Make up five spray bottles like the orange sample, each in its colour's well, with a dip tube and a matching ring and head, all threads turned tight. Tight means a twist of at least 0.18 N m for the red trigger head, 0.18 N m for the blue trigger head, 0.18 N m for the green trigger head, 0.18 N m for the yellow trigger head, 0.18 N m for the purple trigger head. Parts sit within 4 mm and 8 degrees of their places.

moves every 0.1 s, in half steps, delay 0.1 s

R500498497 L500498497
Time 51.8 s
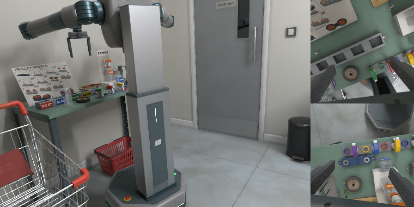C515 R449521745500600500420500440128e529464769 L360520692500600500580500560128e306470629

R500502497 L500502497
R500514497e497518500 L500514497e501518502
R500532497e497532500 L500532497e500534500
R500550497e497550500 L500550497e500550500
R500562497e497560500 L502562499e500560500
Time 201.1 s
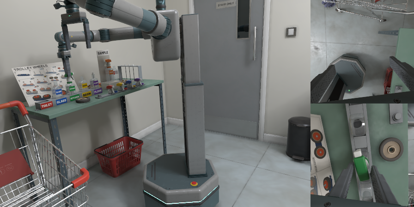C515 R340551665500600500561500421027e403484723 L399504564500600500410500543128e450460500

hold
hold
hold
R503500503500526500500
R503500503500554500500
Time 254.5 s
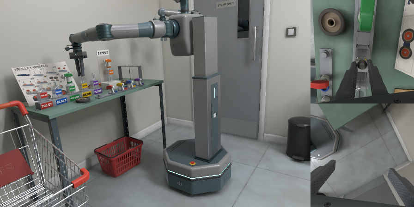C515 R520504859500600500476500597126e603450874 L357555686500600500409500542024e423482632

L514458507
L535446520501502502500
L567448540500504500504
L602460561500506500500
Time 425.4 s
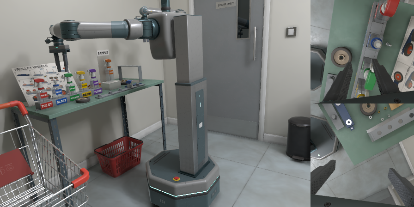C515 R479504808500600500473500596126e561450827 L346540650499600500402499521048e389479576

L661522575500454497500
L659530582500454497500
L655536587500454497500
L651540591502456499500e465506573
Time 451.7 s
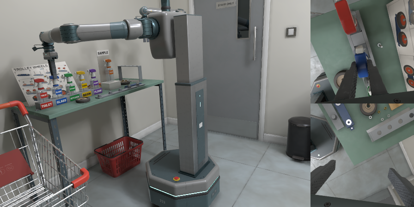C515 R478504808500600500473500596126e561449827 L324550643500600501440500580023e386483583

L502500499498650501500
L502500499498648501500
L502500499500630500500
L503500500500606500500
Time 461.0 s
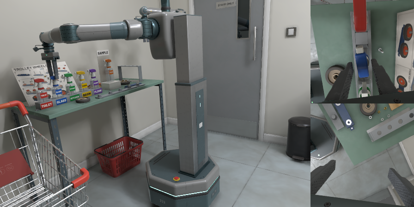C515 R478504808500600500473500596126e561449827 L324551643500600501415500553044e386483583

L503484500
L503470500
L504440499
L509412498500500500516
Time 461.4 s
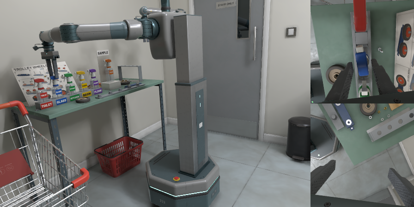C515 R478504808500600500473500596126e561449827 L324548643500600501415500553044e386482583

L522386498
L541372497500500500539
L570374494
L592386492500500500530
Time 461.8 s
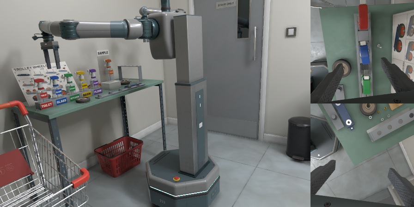C515 R478504808500600500473500596126e561449827 L330529643500600501415499553091e387476580

L605408488e524472460
L605428488499500498509
L586452491
L563468495
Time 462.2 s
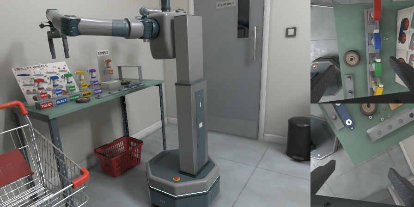C515 R479504808500600500473500596126e561449827 L345516641499600501415499553128e391473573

L537482498
hold
hold
L504498499
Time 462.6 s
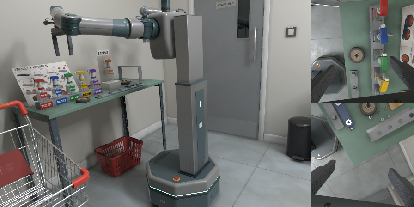C515 R478504808500600500473500596126e561449827 L349514641500600500415500553128e392472572

hold
hold
hold
hold
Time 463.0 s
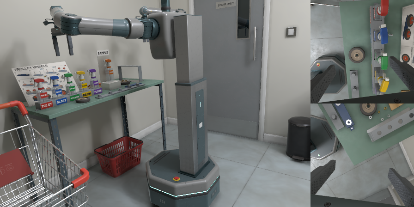C515 R478504808500600500473500596126e561449827 L349514641500600500415500553128e392472572

hold
hold
hold
hold
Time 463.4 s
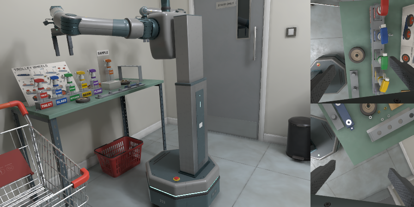C515 R478504808500600500473500596126e561449827 L349514641500600500415500553128e392472572

done
